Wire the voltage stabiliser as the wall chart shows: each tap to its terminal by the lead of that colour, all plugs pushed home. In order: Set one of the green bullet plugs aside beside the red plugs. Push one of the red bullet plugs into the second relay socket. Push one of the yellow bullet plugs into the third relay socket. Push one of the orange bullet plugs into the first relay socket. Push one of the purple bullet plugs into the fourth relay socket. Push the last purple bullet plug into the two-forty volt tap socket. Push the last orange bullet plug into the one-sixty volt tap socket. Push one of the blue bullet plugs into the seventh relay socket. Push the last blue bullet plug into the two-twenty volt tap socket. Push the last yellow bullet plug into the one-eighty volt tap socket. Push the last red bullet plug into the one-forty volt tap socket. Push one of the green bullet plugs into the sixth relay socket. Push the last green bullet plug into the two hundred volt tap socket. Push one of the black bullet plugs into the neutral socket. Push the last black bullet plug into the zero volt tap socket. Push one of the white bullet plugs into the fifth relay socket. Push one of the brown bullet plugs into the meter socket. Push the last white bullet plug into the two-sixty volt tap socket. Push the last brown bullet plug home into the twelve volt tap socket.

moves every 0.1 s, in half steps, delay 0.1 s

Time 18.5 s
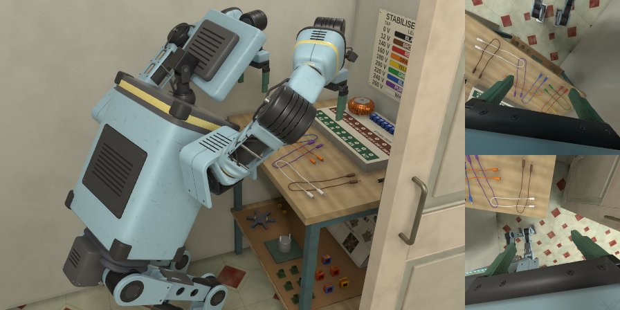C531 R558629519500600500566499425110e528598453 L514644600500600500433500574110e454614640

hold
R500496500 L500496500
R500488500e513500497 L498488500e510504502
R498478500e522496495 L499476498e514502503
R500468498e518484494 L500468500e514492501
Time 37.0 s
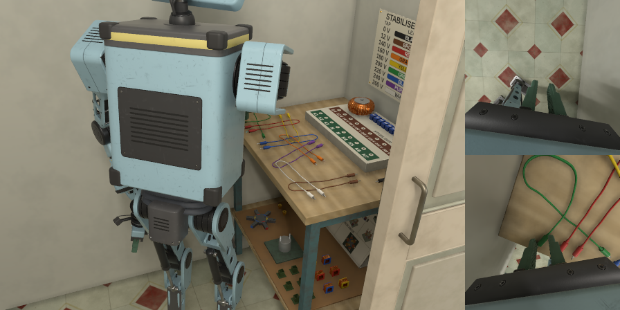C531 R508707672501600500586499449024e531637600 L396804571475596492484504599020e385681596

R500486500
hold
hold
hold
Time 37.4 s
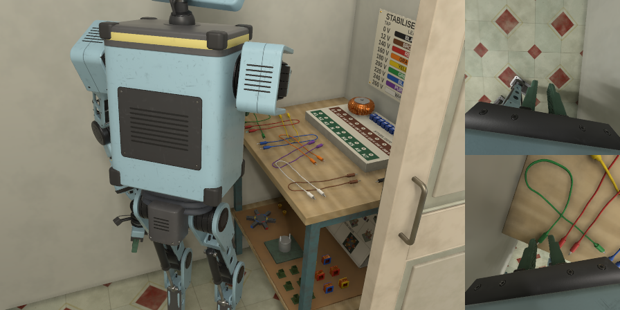C531 R508704672500600500586499449024e533635601 L396804571475596492484504599020e385681596

R503494486495506505510
R506488468487514509526
R513484448475526518500e545520485
R517482432464540530504e555526479
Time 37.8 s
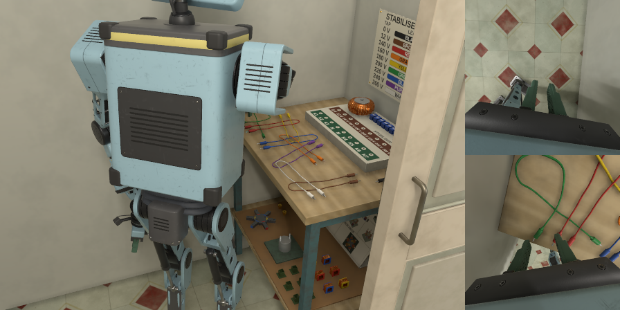C531 R509702667496600493582500443050e537636600 L396804571475596492484504599020e385681596

R520482429459550541500e561530470
R520480435459552547500
R519486449463552550500
R518492468467550549500
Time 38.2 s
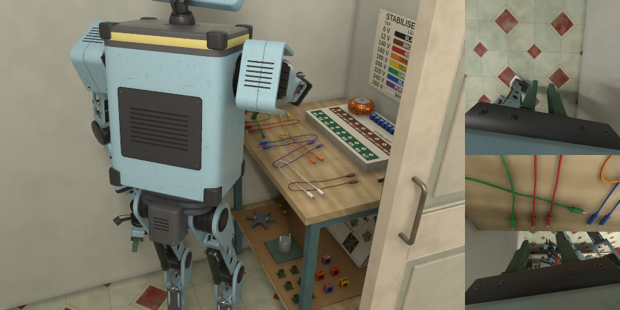C531 R513698653460588474557501418052e549642594 L396804571475596492484504599020e385681596

R514506485478538540500
R509520496487524528500
R504526499495512513500
R500524500499504504500
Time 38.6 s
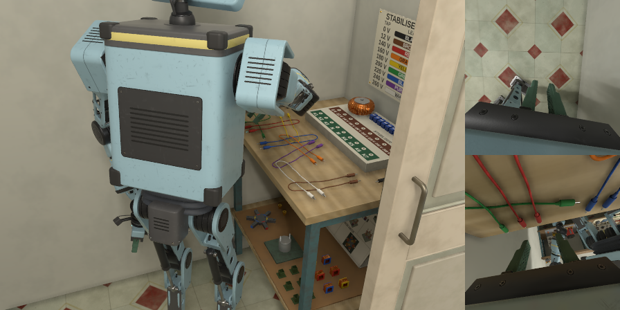C531 R516700650433570475535500406052e555649588 L396804571475596492484504599020e385681596

R500514500
hold
hold
R500508500500500500466
R498518500
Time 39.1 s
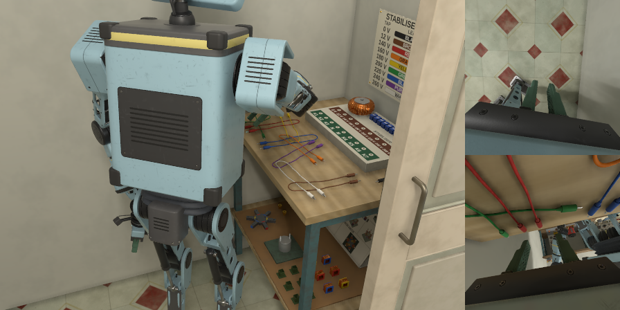C531 R516702650432570476534500406052e554649588 L396804571475596492484504599020e385681596

R496528499
R498534500
R500534500
R500530500
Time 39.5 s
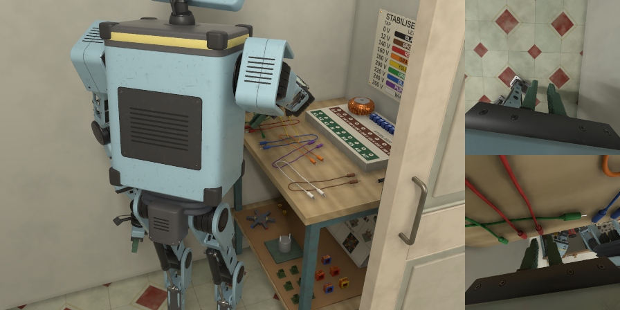C531 R516708650432569476534500406018e551650589 L396804571475596492484504599020e385681596

R500524500
R500516500
R500512500
R500512500500500498483
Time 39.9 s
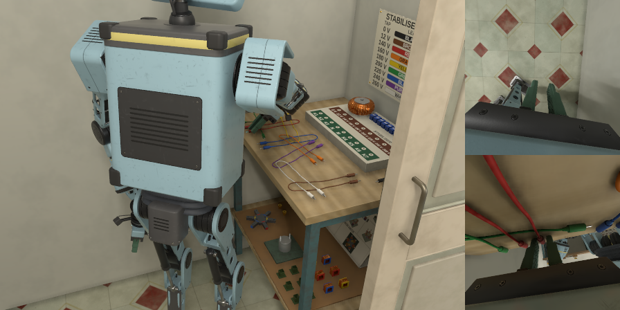C531 R516712650432569476534500406017e547648592 L396803571475596492484504599020e385681596

hold
hold
hold
hold
hold
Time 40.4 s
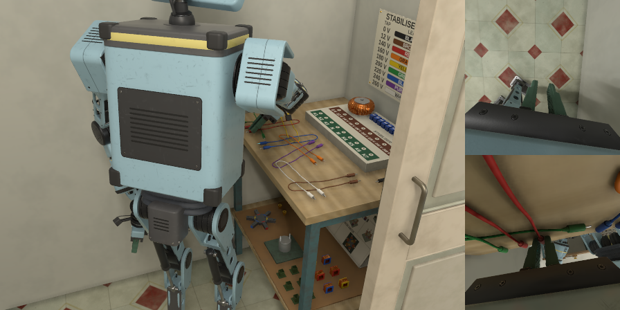C531 R516712650432569475534500406011e546648592 L396804571475596492484504599020e385681596

R500502502
R500490502
R505468503501500496500
R516448502502500492500
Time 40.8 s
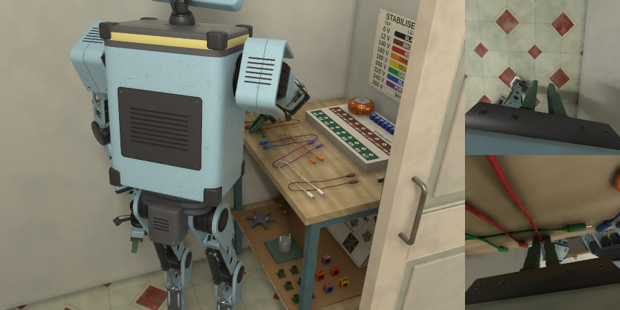C531 R516711651433570476534500406011e548649591 L396804571475596492484504599020e385681596

R544448505508500477500
R574458508514500460500
R603462516520500445500
R624466517523500434500
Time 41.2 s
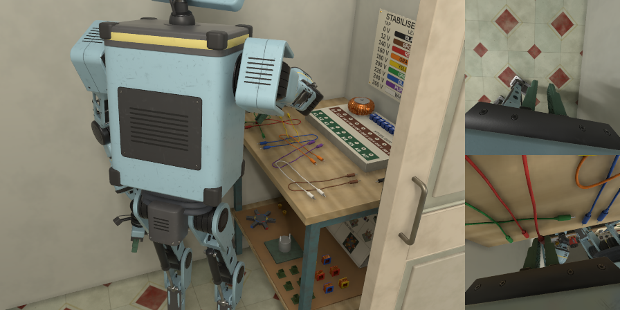C531 R525701652446582480534500406011e560647587 L396804571475596492484504599020e385681596

R633464519524500430500e559462480
R633460519524500428500e550464482
R633456519524500428500e544464482
R635454520526500428500
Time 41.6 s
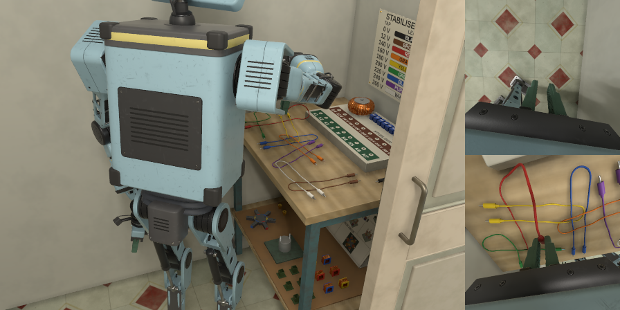C531 R552693656493600497534500406011e573639583 L396804571475596492484504599020e385681596

R635460520526500428500
R629470518524500430500
R613488516522500437500
R592510513517500449500
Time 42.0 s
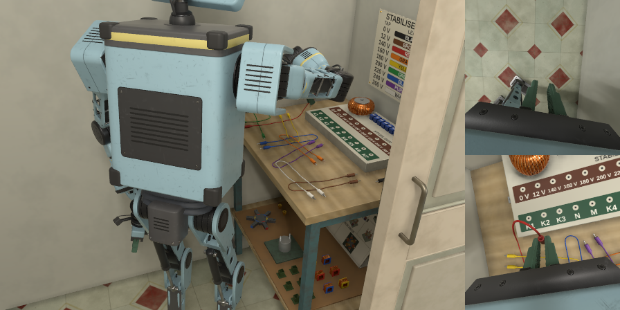C531 R581684660544589516534500406011e581632579 L396804571475596492484504599020e385681596

R558534508511500466500
R528548503506500483500
R508544502e491510504
R500530500e494500507
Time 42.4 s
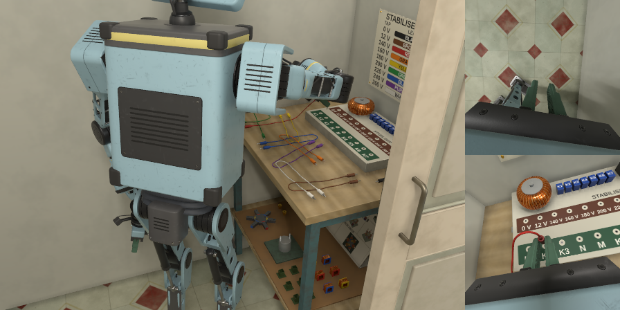C531 R595690662566572523533500406011e581635578 L396804571475596492484504599020e385681596

R498514500500500500500e497498505
hold
hold
R500500500
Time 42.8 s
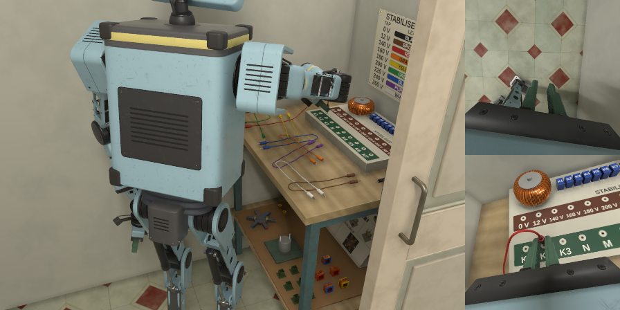C531 R595694662566571523533500406011e580635578 L396804571475596492484504599020e385681596

R500502500
R500506502500500502500
R499512504499500506500
R499514504
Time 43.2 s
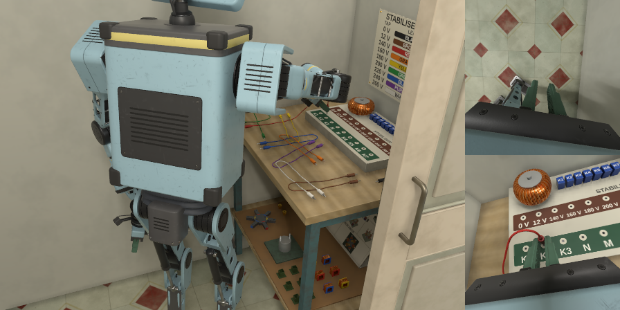C531 R595695662565572523533500406011e580635578 L396804571475596492484504599020e385681596

R500514502
R498514500
R500512500
R500512500
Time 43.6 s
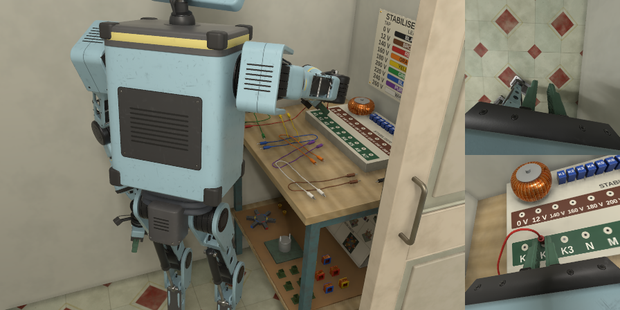C531 R594698662564573523533500406011e579636579 L396804571475596492484504599020e385681596

R500510500
R500506500
R500506500
hold
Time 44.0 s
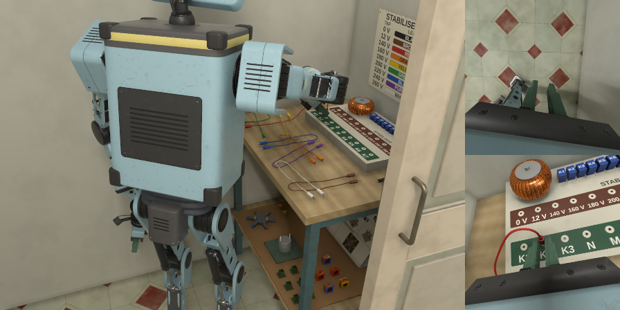C531 R595699662564573523533500406011e578637579 L396804571475596492484504599020e385681596

R500504500
R500504500
R500512500
R500520500
R500526500
R500526500
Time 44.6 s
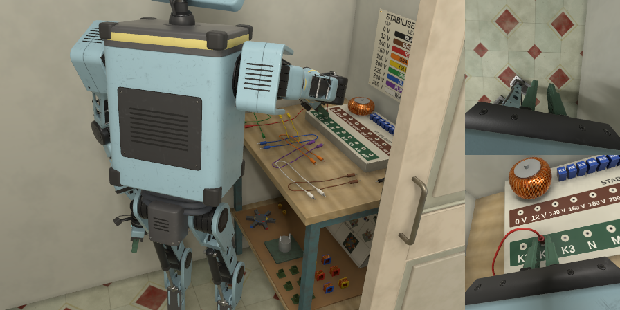C531 R594700662565573523533500406011e577638579 L396804571475596492484504599020e385681596

Re497502503
hold
R500510500
R500504500e503490503
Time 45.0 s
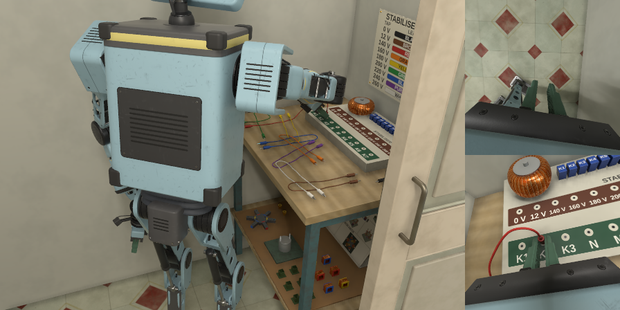C531 R594702662565572523533500406011e577637580 L396804571475596492484504599020e385681596

hold
hold
hold
R500502500500500502519
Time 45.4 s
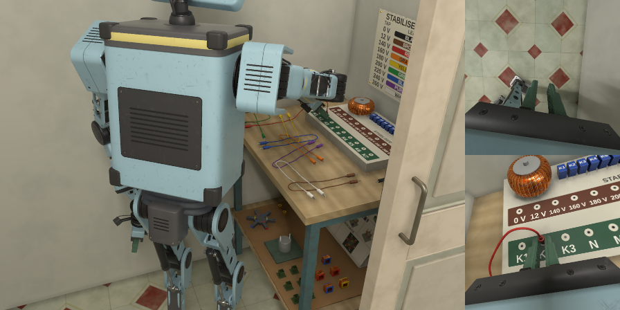C531 R595702662565573523533500406011e577636580 L396804571475596492484504599020e385681596

hold
hold
hold
hold
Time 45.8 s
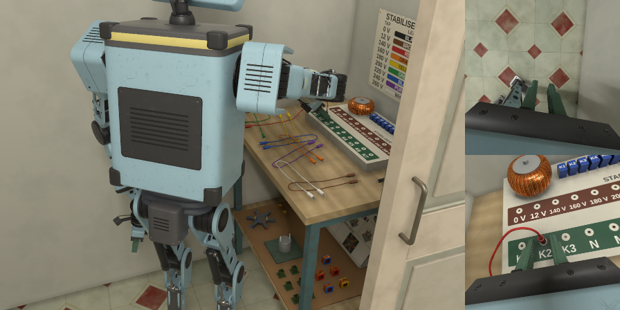C531 R594702663564573523533500406030e577636580 L396804571475596492484504599020e385681596

R496492499
R490480498
R481464493
R474452489500502500505
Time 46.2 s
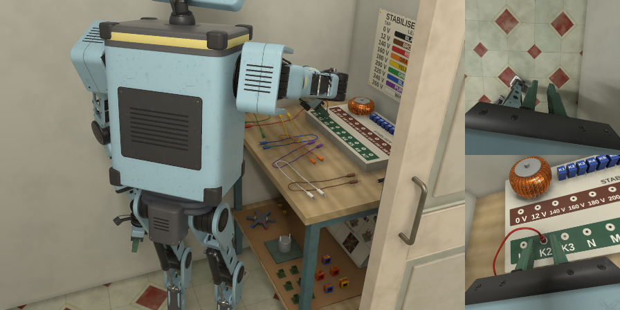C531 R593699662564573523533500406030e578635580 L396804571475596492484504599020e385681596

R468444490498508508500
R464446487494520517512
R460452488492536531500
R453464488493550546505
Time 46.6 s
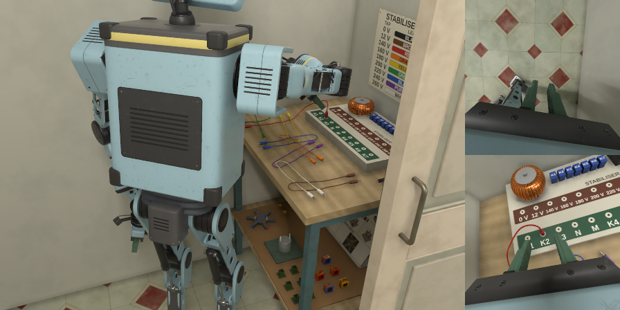C531 R586687659559579515524501403046e580630580 L396803571475596492484504599020e385681596

R452474496497558555500
R451486506502562558500
R452496519510564558500
R454502528516564558500
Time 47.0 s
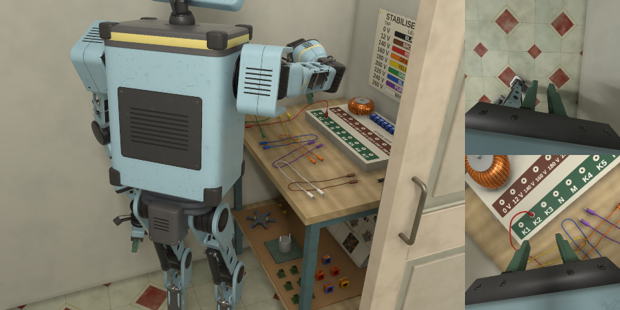C531 R575682660524597496480501402052e575628586 L396804571475596492484504599020e385681596

R457504532524564553500
R458502537530564551500
R462500538538564547500
R466500543543564542500
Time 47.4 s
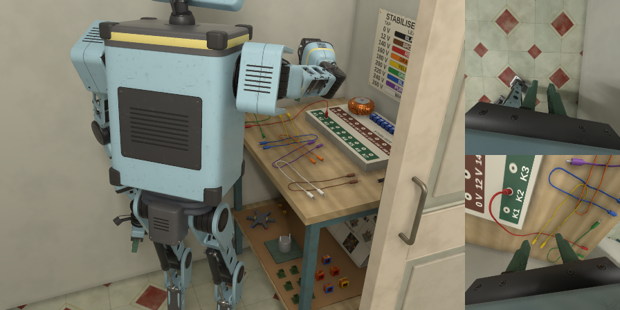C531 R566682667486598512436500423052e574632585 L396804571475596492484504599020e385681596

R471508548547564536500
R474522553552562532500e506578442
R480544561554560524500e486586449
R486564563552558515500e464584462
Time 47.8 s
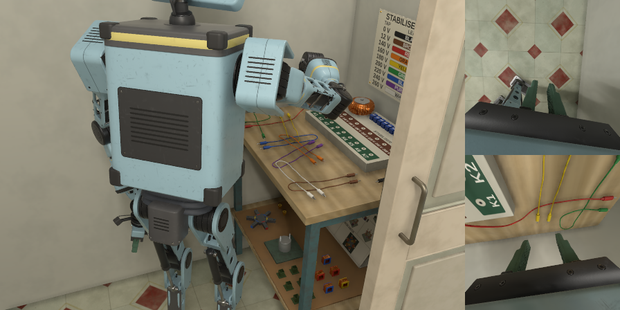C531 R560685678477581554408500461052e579645573 L396804571475596492484504599020e385681596

R489568551543544509500
R492564533530528503500
R496552516516514500500
R497534505
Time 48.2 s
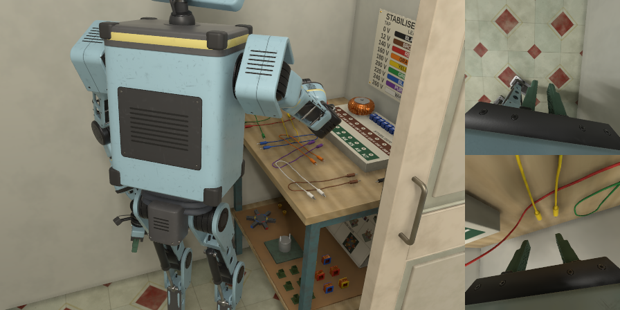C531 R558699687491563577401499489052e570659568 L396804571475596492484504599020e385681596

R500516500
hold
hold
hold
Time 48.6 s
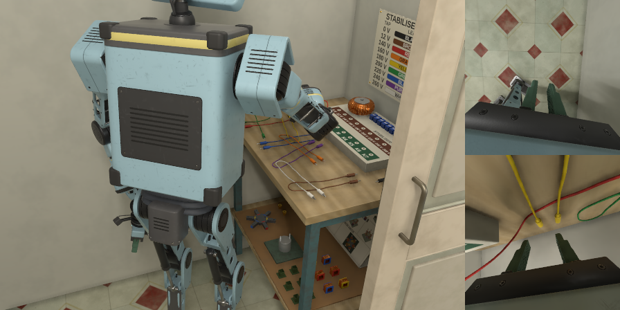C531 R559702687492562578401500490052e568661568 L396804571475596492484504599020e385681596

R498506500500498500466
R498514500
R500524502500496500500
R500532500500494500500
R500532500500494500500
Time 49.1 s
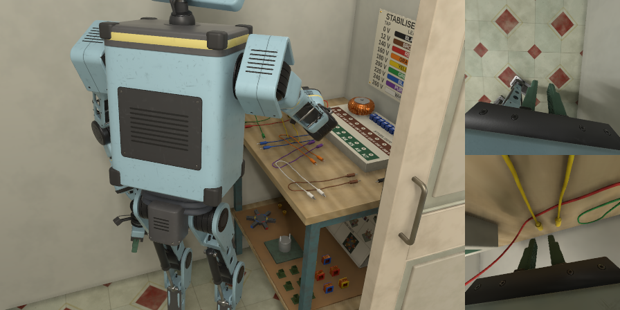C531 R558705687490562578401500488017e568661568 L396804571475596492484504599020e385681596

R498530500
R498522500
R498518500
hold
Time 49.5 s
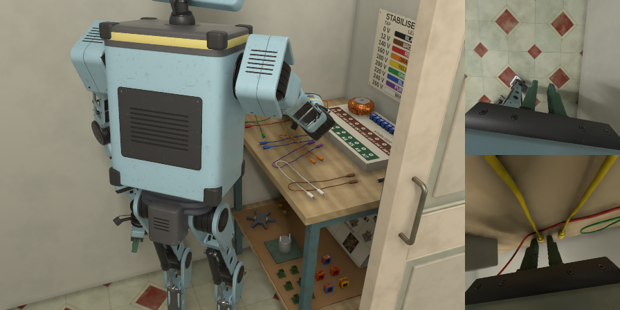C531 R558711687488562578401500485018e566662569 L396804571475596492484504599020e385681596

R500508500
hold
R500508500498500500482
hold
